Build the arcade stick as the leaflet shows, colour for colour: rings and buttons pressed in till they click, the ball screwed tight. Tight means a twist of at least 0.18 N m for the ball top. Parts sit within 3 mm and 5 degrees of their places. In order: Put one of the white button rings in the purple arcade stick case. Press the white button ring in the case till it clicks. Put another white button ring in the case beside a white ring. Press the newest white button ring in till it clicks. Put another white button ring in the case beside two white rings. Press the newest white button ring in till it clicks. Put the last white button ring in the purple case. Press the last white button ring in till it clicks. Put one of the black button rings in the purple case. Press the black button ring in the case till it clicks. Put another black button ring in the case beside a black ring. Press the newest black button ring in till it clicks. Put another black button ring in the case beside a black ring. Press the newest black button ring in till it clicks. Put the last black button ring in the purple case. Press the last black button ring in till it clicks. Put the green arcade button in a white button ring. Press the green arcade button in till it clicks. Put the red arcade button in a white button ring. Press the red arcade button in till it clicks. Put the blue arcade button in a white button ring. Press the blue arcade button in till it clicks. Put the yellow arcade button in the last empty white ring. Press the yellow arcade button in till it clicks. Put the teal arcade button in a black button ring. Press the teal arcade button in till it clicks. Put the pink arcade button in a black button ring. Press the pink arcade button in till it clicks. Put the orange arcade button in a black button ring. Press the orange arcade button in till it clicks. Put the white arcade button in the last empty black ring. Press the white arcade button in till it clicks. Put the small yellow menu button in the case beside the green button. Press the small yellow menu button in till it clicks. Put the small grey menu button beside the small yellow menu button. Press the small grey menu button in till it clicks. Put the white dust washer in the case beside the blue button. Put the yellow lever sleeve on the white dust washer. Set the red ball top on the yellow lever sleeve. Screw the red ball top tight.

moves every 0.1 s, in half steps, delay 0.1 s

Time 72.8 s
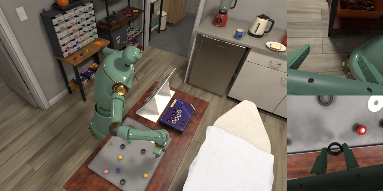C545 R537787401500600500540500592034e467744419 L486845643546577455430500428110e408753662

R523474560500502500500
R528474577
R533476588
R536482593502502500500
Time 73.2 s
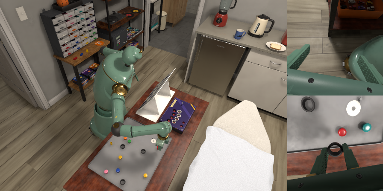C545 R541782413500600499540501591034e471744419 L486845643546577455430500428110e408753662

R538488595
R538490595502502500500e553506512
R536492595e554500515
R535496597500502498500e556496517
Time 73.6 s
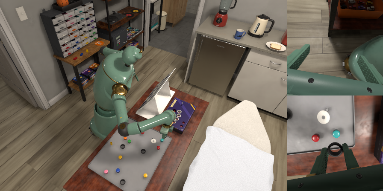C545 R549779434500600499542501591034e482747421 L486845643546577455430500428110e408753662

R537500597500504498500e558496519
R538502595e561494524
R536504595502502500500e562498528
R536508595e564498532
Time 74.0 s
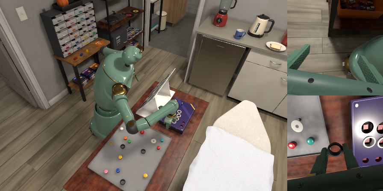C545 R558778454500600499544501590034e495745425 L486845643546577455430500428110e408753662

R536512593e563502536
R532514582500502498500
R526516569
R518514549
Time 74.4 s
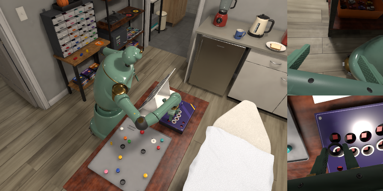C545 R565781474500600499545501590034e509746433 L486845643546577455430500428110e408753662

R511510532502500500500
R506506515
hold
hold
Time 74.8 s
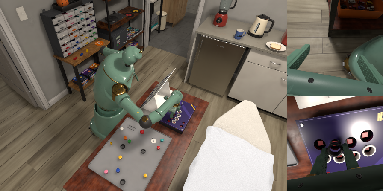C545 R568783482500600500545500589034e514748437 L486845643546577455430500428110e408753662

R498498500
hold
R500508500
R500516500
R498516500
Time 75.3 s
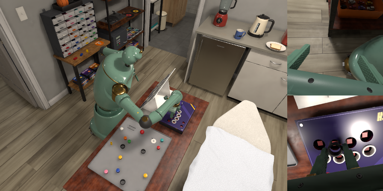C545 R568784482500600500545500589034e514748437 L486845643546577455430500428110e408753662

R498510500
R500508500
R500508500
R498506500
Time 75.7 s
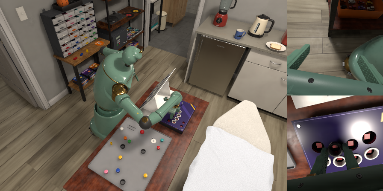C545 R568787482500600500545500589034e513750437 L486845643546577455430500428110e408753662

R498504500
hold
hold
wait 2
R500500500500500500514
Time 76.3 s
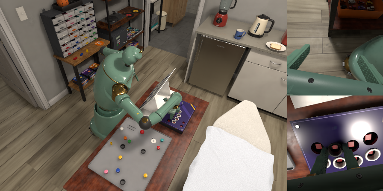C545 R568788482500600500545500589034e513750437 L486845643546577455430500428110e408753662

R500500500500500500505
R500498500
R498490500
R498482502
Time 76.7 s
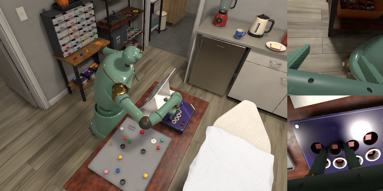C545 R568788482500600500545500589039e513750437 L486845643546577455430500428110e408753662

R498486500
R500492500
hold
hold
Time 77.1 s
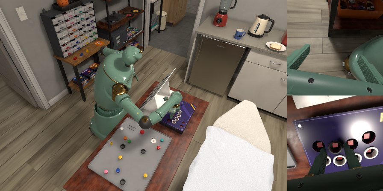C545 R568786482500600500545500589039e513749437 L486845643546577455430500428110e408753662

R500500500500500500478
hold
hold
hold
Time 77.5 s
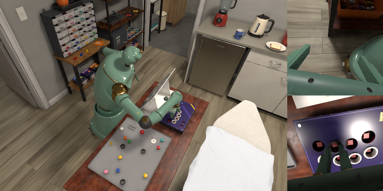C545 R568786482500600500545500589017e514749437 L486845643546577455430500428110e408753662

hold
R498506500
R498512500
R498514500
R500512500
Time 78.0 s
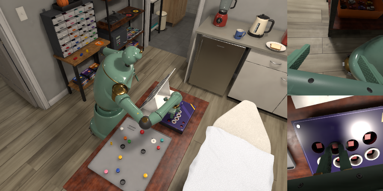C545 R568788482500600500545500589017e513750437 L486845643546577455430500428110e408753662

R500512500
hold
hold
R496498497
R493486491
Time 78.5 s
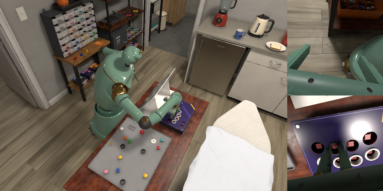C545 R568788482500600500545500589016e513750437 L486845643546577455430500428110e408753662

R478478470500494500500
R461476449500490498500
R450482431500488500500
R444486420500484500503
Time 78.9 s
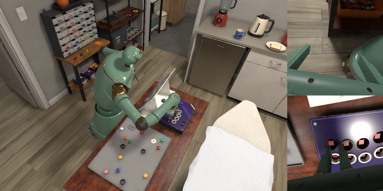C545 R562784474501600500541500591017e508748432 L486845643546577455430500428110e408753662

R440488418500482500500
R440490418500482502508
R440492416500480502500
R440494416500478502511
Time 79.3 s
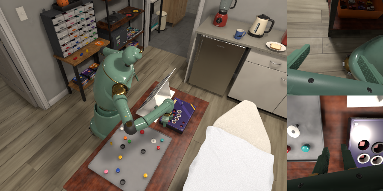C545 R550782456500600500528500596028e490745423 L486845643546577455430500428110e408753662

R440494418498478502500
R440496418500478502507
R440500418500476500500
R438500415500476500500
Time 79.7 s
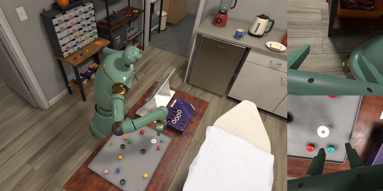C545 R537781438500600500511500599046e471743419 L486845643546577455430500428110e408753662

R440500418498476502500
R440500418498476502500
R440502418500476502500
R440502418500476500500
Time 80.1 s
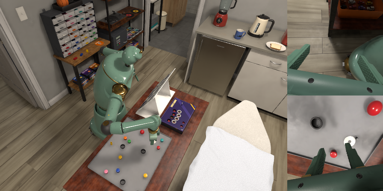C545 R524782420500600500493500600046e454741419 L486845643546577455430500428110e408753662

R440504418500476500500
R440506418500476500500
R440506418498476502500e462496510
R440506418498476502500
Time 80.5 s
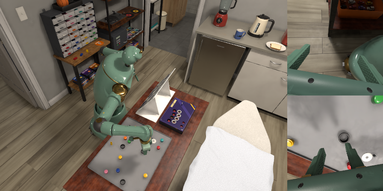C545 R511783402501600501475499597046e443738421 L486845643546577455430500428110e408753662

R440508418500476500500
R440510418500478500500
R440510418498480502500
R442512418498480502500e500500500
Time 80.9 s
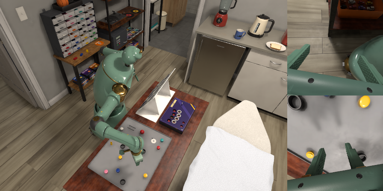C545 R498785384501600501459499591046e438736423 L486845643546577455430500428110e408753662

R442514420500482500500
R443516422500482500500
R448518429498486502500
R457516439498488502500
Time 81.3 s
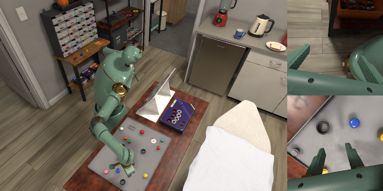C545 R486788367501600501447499585046e439736423 L486845643546577455430500428110e408753662

R470512457
R482510471498496500500
R492506487
hold
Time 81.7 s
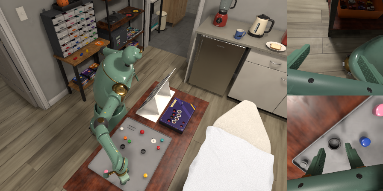C545 R480791358501600500443500582046e443736421 L486845643546577455430500428110e408753662

hold
hold
hold
R500500498
hold
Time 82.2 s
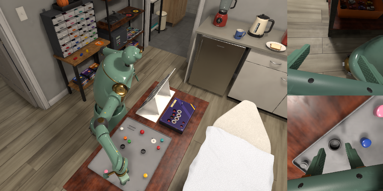C545 R480791358501600500443500582046e444736421 L486845643546577455430500428110e408753662

hold
hold
R504512501
R504524503
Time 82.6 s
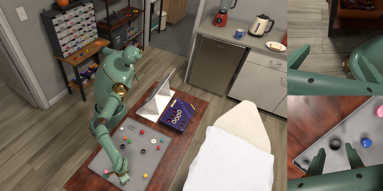C545 R480791358501600500443500582046e444737421 L486845643546577455430500428110e408753662

R504528503
R500526502
R500520500
R500512500500498500500e500510500
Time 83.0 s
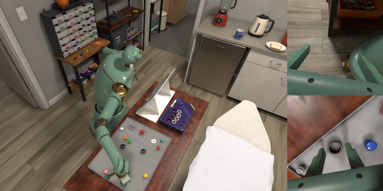C545 R481797358500600500443500582046e444738421 L486845643546577455430500428110e408753662

hold
R498502500
R498500500
hold
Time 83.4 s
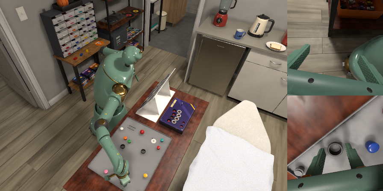C545 R481799358500600500442500581046e444739421 L486845643546577455430500428110e408753662

R500498500500500500460
R500498500500500500460
R500500500500500500467
hold
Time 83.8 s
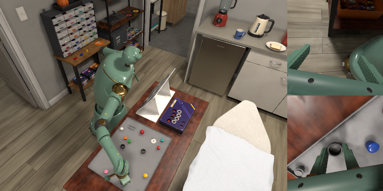C545 R481799358500600500442500581033e444739421 L486845643546577455430500428110e408753662

R498498502
R498490500
R500482500
R502470500
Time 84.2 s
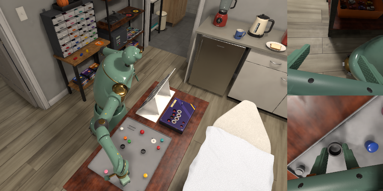C545 R481797358500600500442500581033e444739421 L486845643546577455430500428110e408753662

R500460500
R498458502
R500466502
R500480500
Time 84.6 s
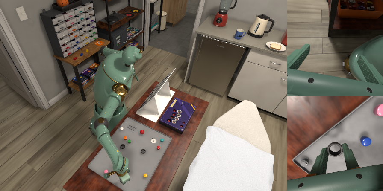C545 R481789358501600500442500581033e444737421 L486845643546577455430500428110e408753662

hold
hold
hold
R508492513500502500500
R518484527
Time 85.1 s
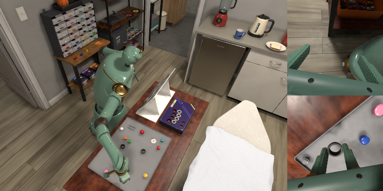C545 R481788358500600500442500581033e444736421 L486845643546577455430500428110e408753662

R530480543500502500500e476498508
R542478557500504500500e476498508
R551478573500506500500e481498505
R558480584502506500500
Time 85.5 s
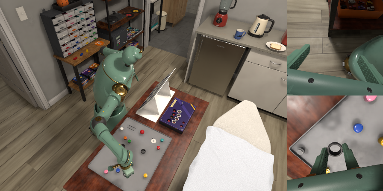C545 R487784367500600499444501583033e440735422 L486845643546577455430500428110e408753662

R561482589502508498500
R563486591502508498500
R563488591502508498500e511510496
R563490589502508498500e522516491
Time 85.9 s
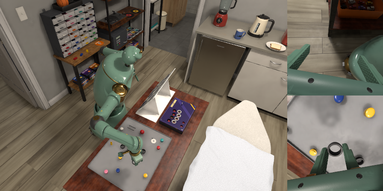C545 R500780385500600499448501585033e438734423 L486845643546577455430500428110e408753662

R565492589502508498500
R563494591502510500500
R564496593502510500500
R565498591502508498500
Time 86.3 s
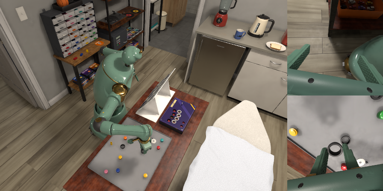C545 R513778405500600499454500589033e444737421 L486845643546577455430500428110e408753662

R565498591502508498500
R563498589500510500500
R563500589500510500500
R563502591502508498500
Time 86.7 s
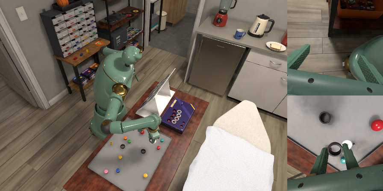C545 R527778424500600500460500592033e456740419 L486845643546577455430500428110e408753662

R563504591502508498500
R563504589500508500500
R563506589500508500500e591514514
R563508589500508498500
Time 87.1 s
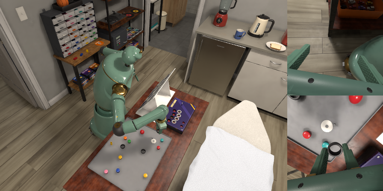C545 R540779443500600500466500594033e475744419 L486845643546577455430500428110e408753662

R561508589500508498500
R559510586502506498500
R555512577502504498500
R544512566500504498500
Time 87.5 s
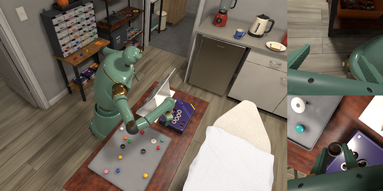C545 R554781462500600500472500596033e495747425 L486845643546577455430500428110e408753662

R533510548e546500528
R522508530500502500500
R510504514
hold
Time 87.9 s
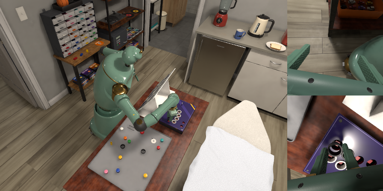C545 R562783473500600500474500597033e506748431 L486845643546577455430500428110e408753662

hold
R498498500
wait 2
R498498500
hold
R498498502
hold
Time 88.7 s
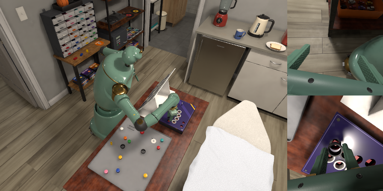C545 R562783474500600500474500597033e506748432 L486845643546577455430500428110e408753662

hold
hold
R498508500
R498516500
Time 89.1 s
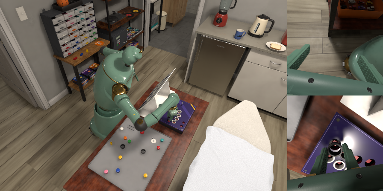C545 R562784474500600500474500597033e506748432 L486845643546577455430500428110e408753662

R498516500
R500512500
R500508500
R500508500
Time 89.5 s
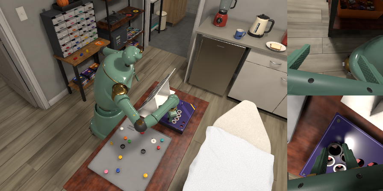C545 R562787474500600500474500597033e506750431 L486845643546577455430500428110e408753662

R498506500
R498504500
hold
hold
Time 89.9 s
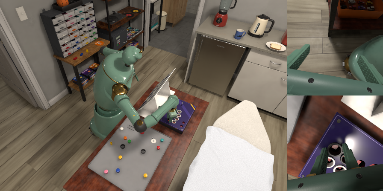C545 R562788474500600500474500597033e505751431 L486845643546577455430500428110e408753662

hold
R500500500500500500514
R500500500500500500505
hold
hold
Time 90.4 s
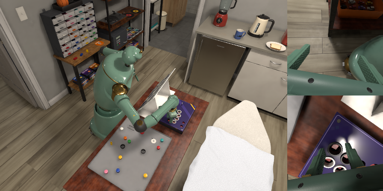C545 R562788474500600500474500597038e506751431 L486845643546577455430500428110e408753662

R498494500
R498486500
R498484500
R498488500
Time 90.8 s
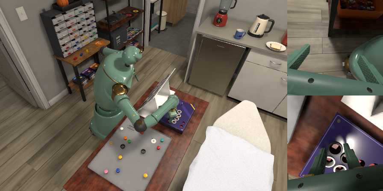C545 R561787474500600500474500597038e506750431 L486845643546577455430500428110e408753662

hold
hold
R500500500500500500478
hold
